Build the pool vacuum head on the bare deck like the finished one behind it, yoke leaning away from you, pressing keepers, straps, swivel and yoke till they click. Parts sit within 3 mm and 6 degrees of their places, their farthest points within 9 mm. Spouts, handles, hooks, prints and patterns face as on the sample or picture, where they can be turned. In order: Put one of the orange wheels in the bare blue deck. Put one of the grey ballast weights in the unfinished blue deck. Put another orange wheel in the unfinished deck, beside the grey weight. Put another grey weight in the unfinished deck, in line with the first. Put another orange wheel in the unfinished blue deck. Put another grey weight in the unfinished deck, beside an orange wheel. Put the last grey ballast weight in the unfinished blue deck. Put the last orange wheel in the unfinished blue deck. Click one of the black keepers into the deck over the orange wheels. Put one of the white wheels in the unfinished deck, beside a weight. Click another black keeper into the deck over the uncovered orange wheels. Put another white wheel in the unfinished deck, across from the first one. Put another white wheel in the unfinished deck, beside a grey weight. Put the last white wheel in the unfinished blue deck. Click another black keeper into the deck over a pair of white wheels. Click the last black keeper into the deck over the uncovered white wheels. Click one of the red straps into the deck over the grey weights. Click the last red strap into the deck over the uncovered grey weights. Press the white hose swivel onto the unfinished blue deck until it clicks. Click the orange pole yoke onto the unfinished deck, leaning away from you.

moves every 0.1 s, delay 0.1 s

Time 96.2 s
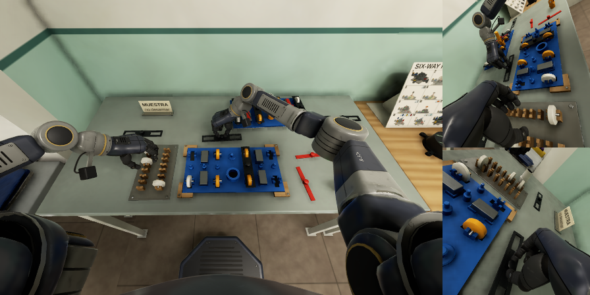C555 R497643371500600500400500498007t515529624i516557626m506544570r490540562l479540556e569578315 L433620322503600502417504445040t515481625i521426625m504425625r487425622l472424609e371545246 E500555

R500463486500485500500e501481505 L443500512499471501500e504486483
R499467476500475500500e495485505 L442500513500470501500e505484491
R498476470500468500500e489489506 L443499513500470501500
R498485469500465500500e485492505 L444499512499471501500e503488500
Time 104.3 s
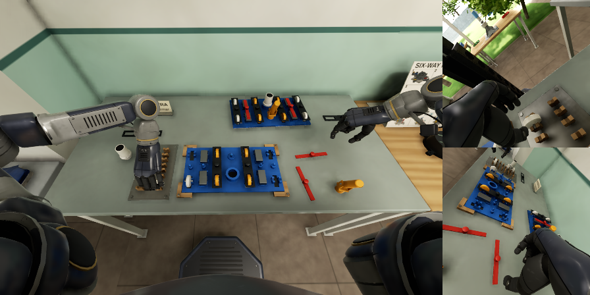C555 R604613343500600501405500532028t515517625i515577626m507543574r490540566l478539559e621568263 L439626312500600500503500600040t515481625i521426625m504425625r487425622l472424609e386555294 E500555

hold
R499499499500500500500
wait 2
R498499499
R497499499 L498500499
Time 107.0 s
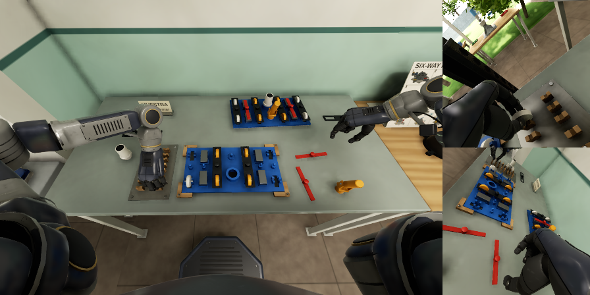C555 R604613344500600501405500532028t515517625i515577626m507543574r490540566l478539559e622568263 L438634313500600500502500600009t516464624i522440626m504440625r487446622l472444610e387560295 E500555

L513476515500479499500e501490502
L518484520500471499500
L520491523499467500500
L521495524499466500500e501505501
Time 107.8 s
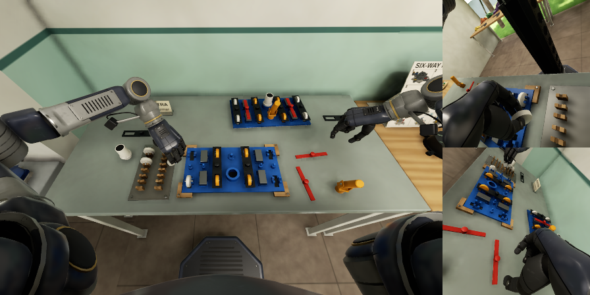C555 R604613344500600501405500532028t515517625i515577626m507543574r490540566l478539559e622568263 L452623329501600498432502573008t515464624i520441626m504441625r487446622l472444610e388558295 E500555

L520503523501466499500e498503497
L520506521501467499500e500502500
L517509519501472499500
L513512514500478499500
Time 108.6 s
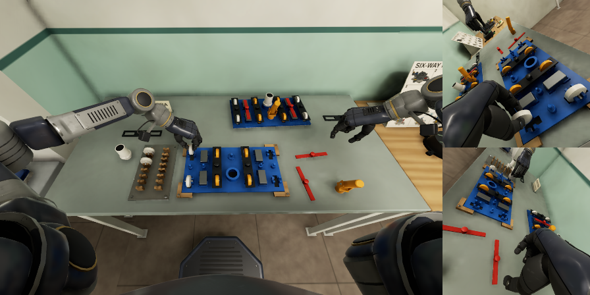C555 R604613344500600501405500532028t515517625i515577626m507543574r490540566l478539559e622568263 L467630345503600499400503502008t515464624i520441626m504441625r487446622l472444610e387562295 E500555

L499500499501500500500t501481493
hold
hold
hold
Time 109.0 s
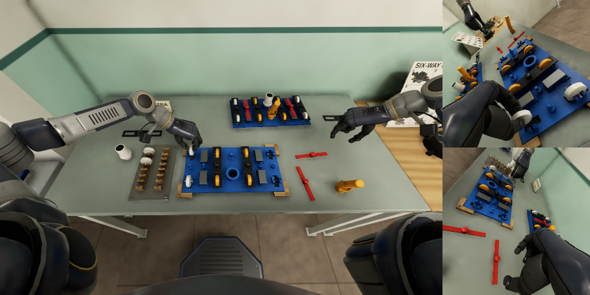C555 R604613344500600501405500532028t515517625i515577626m507543574r490540566l478539559e622568263 L467630345504600500400504502008t515464624i520441626m504441625r487446622l472444610e387562294 E500555

L497499499500499499500
L495500499500498498500
L496502499
L499504499e501501501
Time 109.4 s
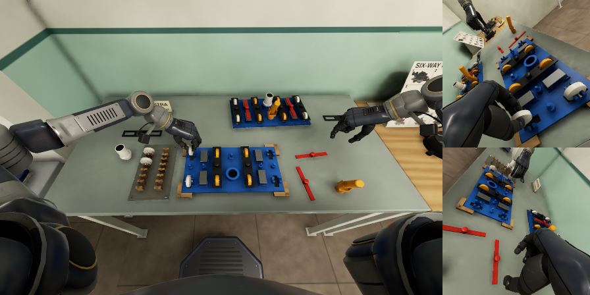C555 R604613344500600501405500532028t515517625i515577626m507543574r490540566l478539559e621568263 L466630345505600500400505500008t515464624i520441626m504440625r487446622l472444610e386563293 E500555

L500504499e502501502
L500504499e502502502
L500505499e501502501
L499505499
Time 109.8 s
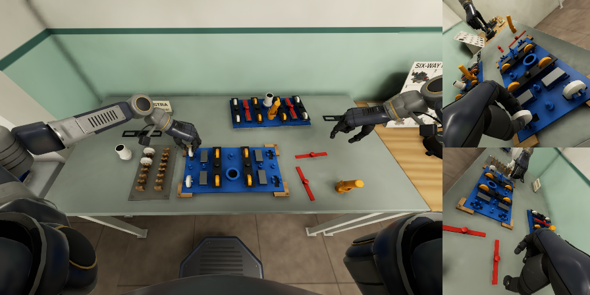C555 R604613344500600501405500532028t515517625i515577626m507543574r490540566l478539559e622568263 L466633345505600500400505500008t515464624i520441626m504440625r487446622l472444610e386564293 E500555

L499504499
L499504499
L499504499
L500505499
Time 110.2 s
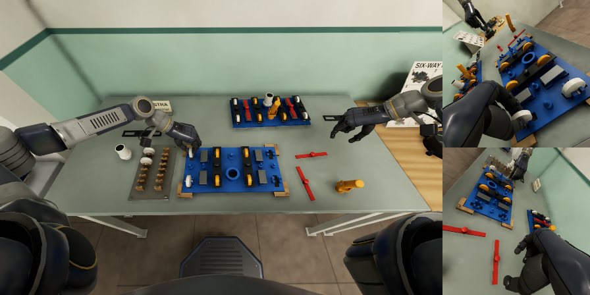C555 R604613344500600501405500532028t515517625i515577626m507543574r490540566l478539559e622568263 L466635345505600500400505500008t515464624i520441626m504440625r487446622l472444610e387565293 E500555

L500505499
L499504499
L499504499
L499504499
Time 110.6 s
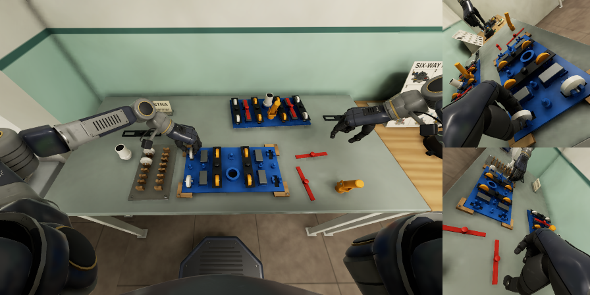C555 R604613344500600501405500532028t515517625i515577626m507543574r490540566l478539559e622568263 L466637345505600500400505500008t515464624i520441626m504440625r487446622l472444610e387566293 E500555

hold
hold
R501501501500503500500 Lt501486496i500510497m500505498
R503502503500507500500 L499499499t500495499i500503499m500502499
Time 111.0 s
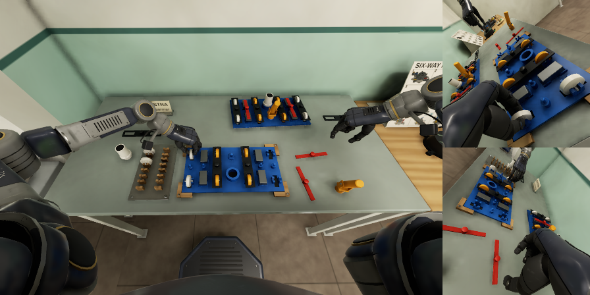C555 R604613344500600501405500532028t515517625i515577626m507543574r490540566l478539559e622568263 L466638345505600500400505500008t515464624i520441626m504440625r487446622l472444610e387567293 E500555

R507503507500514500500 Lt500501500i500499500m500499500r500499500l500499500
R510505510500520500500e501501494 L499498499t500502500i500498500m500498500r500497500l500497500
R513508514500526500500e501501492 L500493499t500503500i500497500m500497500r500496500l500496500
R516509517501531499500e501503492 L499487498500501500500t500504500i500496500m500496500r500495500l500495500
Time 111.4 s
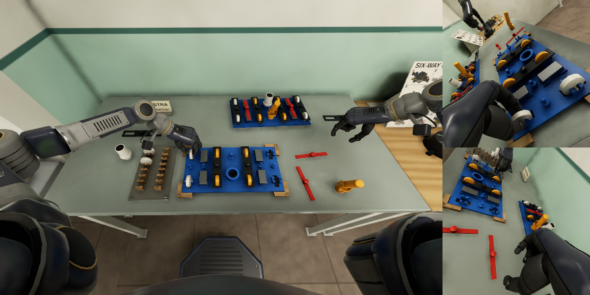C555 R607615347500600500414500551028t515517625i515577626m507543574r490540566l478539559e622569261 L465638345505600500400505500012t515466624i521439626m504439625r487445622l472443610e387567293 E500555

R518510519501534500500e501502494 L494477496500505500500t500511500i500489500m500489500r500488500l500484500
R518510519500535500500 L487469493500510500500t500515500i500486500m500486500r500484500l500484500
R518510519500534500500 L475471488500520500500l500488500e496488497
R518509519501534499500 L465480483500529501500t500507500r500489500l500492499e496490496
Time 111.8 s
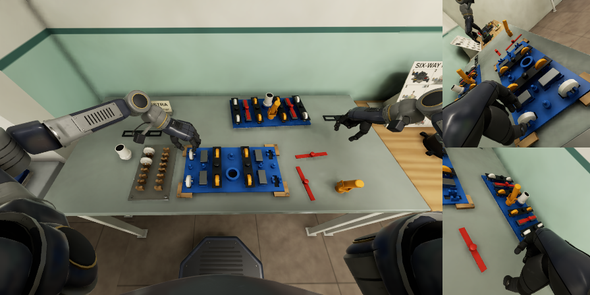C555 R615620355500600499449501586028t515517625i515577626m507543574r490540566l478539559e622569258 L463628344505600500400505508034t515477625i521428626m504428625r487433622l472428610e385562292 E500555

R518509519501535499500 L460488480500533501500e498493498
R518510519501535500500 L458494479500535501500e499495499
R518511520500534500500 L458498479500535501500e500496500
R518510520500534499500 L458500479500535501500e500494500
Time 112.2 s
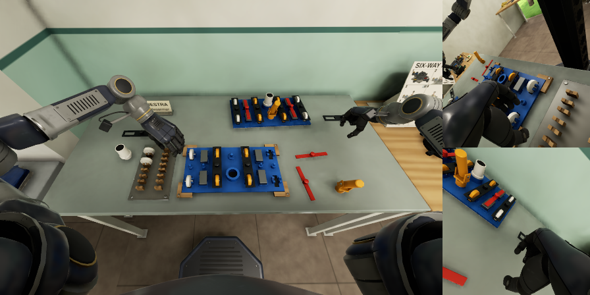C555 R624624364500600500499500600028t515517625i515577626m507543574r490540566l478539559e622566261 L447622336503600499415503553046t515484625i521423626m504423625r487422622l472420609e384559290 E500555

R518509520500535499500 L458501479500535501500e499492499
R518510519500535499500 L458501479501534502500e497491497
R518509519501535499500 L459500479501534501500e495489493
R518509518501533499500 L460500480500533501500e497478494
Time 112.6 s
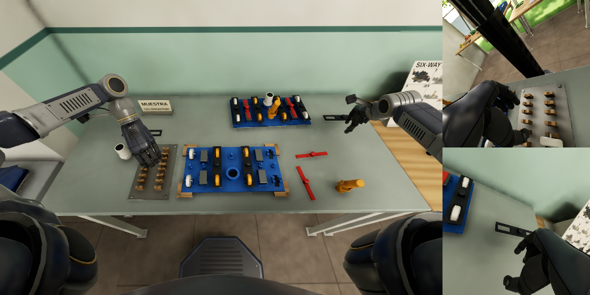C555 R632629373500600499549501587028t515517625i515577626m507543574r490540566l478539559e619561273 L428622327501600499453501588046t515484625i521423626m504423625r487422622l472420609e382555288 E500555

R515509515500529499500 L465501482500529501500e498479495
R512507512500524499500 L472500485500523501500e496488492
R508504508500516499500 L481499489500516501500e497494494
R504502504500509500500 L488500494500510500500e498497496
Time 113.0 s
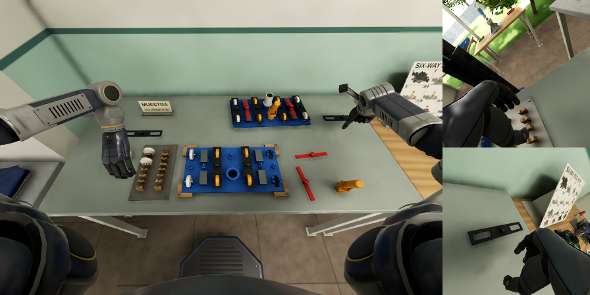C555 R639633381500600500582500558028t515517625i515577626m507543574r490540566l478539559e612563287 L413622319501600500495500600046t515484625i521423626m504423625r487422622l472420609e380548284 E500555

R502500501500504500500 L494500497
hold
hold
hold
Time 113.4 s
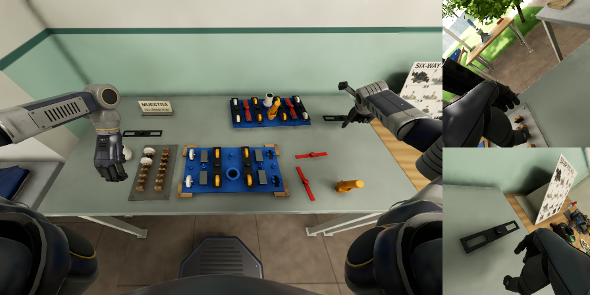C555 R640634382500600500586500550028t515517625i515577626m507543574r490540566l478539559e609564291 L410622318501600500504500600046t515484625i521423626m504423625r487422622l472420609e380547283 E500555

hold
hold
R500499499
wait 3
B504498500
B513492502
B526484503
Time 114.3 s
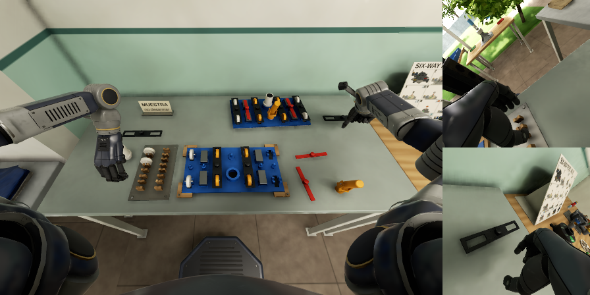C555 R641634382500600500586500551028t515517625i515577626m507543574r490540566l478539559e609564292 L410622318501600500504500600046t515484625i521423626m504423625r487422622l472420609e380547284 E500555

B535478504
B537476504
R503503501 B532479504
B522486503
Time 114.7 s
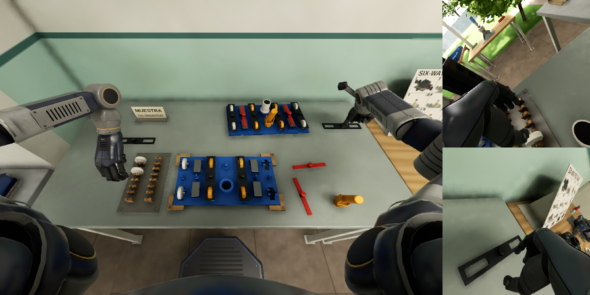C555 R641635382500600500586500551028t515517625i515577626m507543574r490540566l478539559e609564291 L410623318501600499504501600046t515484625i521423626m504423625r487422622l472420609e380547283 E500555

L496498492501500500500
hold
hold
hold
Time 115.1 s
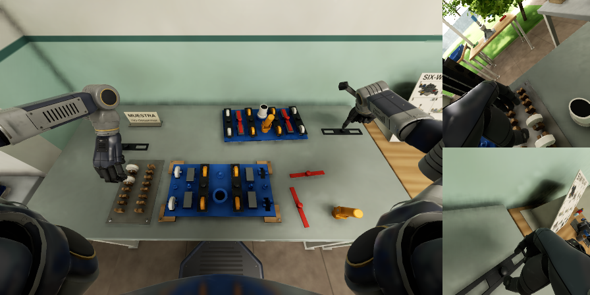C555 R640634381500600500586500551028t515517625i515577626m507543574r490540566l478539559e609563289 L410622317500600500504500600046t515484625i521423626m504423625r487422622l472420609e379547281 E500555

hold
hold
hold
hold
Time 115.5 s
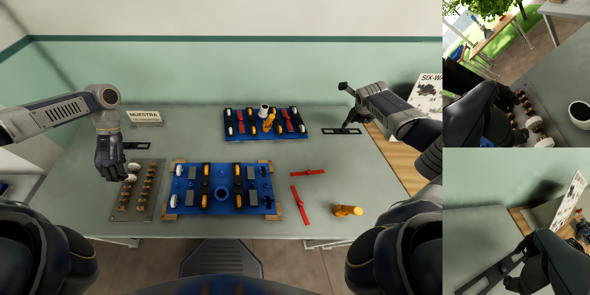C555 R641635382500600500586500551028t515517625i515577626m507543574r490540566l478539559e609564291 L410622318500600500504500600046t515484625i521423626m504423625r487422622l472420609e380547283 E500555

hold
hold
L500502500t500494500i500506500m500505500r500505500l500506500
L500506500
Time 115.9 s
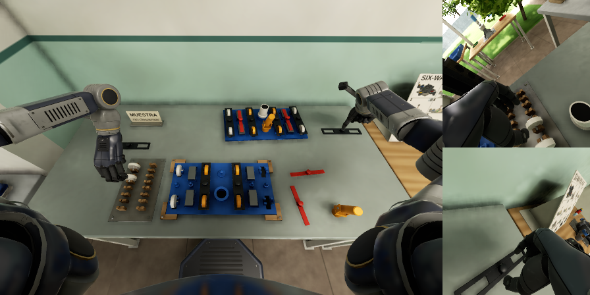C555 R641634382500600500586500551028t515517625i515577626m507543574r490540566l478539559e609564291 L410622318500600500504500600046t515484625i521423626m504423625r487422622l472420609e380547283 E500555

L500510499t500494500i500506500m500505500r500505500l500506500
L499513499t500495500i500507500m500505500r500505500l500506500
L499516499t500496500i500507500m500505500r500505500l500506500
L500518499t500496500i500507500m500505500r500505500l500505500
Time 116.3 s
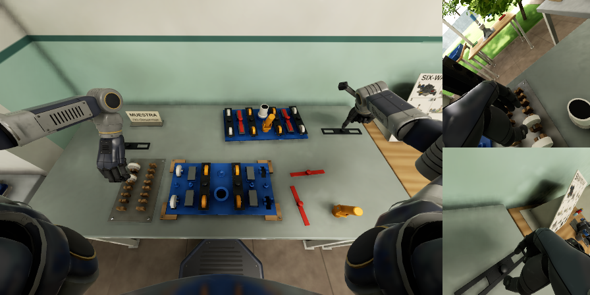C555 R641634382500600500586500551028t515517625i515577626m507543574r490540566l478539559e609564291 L410626318500600500504500600032t515477625i521431626m504429625r487428622l472428609e380550283 E500555

L500518499t500495500i500507500m500506500r500505500l500505500e502509504
L500516499t500495500i500507500m500506500r500505500l501505500e502507504
L500513499t500495500i500507500m500506500r500505500l501505500e502506503
L499510499t500495500i500507500m500506500r500505500l500505500
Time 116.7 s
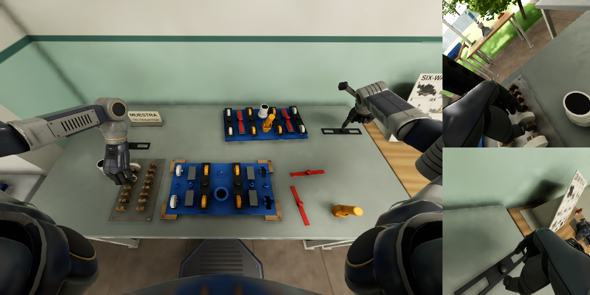C555 R641635382500600500586500551028t515517625i515577626m507543574r490540566l478539559e609564291 L410635318500600500504500600018t515471625i521440626m504436626r487435622l472435609e380554285 E500555

Lt500495500m500506500r500506500l500504500
L500501499t500500499i500502499m500506500r500506500l500504500
Lt500500499m500506499r500506500l500504500
Lt501490497i500510497m501502498r500509500l500509500
